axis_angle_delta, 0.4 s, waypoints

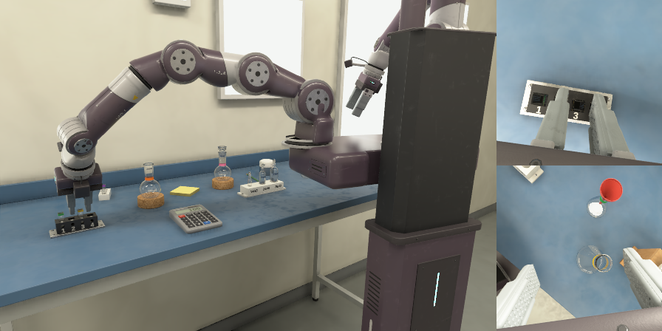R 315 -138 283, 32 27 -91, 90 -40 20, 94. L 211 750 62, 50 13 -86, 25 -97 0, 26. Base. Camera -691 616 348, 92 -33 -22, -34 -94 0

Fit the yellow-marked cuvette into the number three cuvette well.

right position: 0.1 -0.1 0.0; rotation: 1.00 -0.05 0.08 0.1
left position: -1.0 -3.8 5.3; rotation: 0.70 0.68 -0.20 0.1; gripper: 4.2
base: 0.0 0.0 0.0
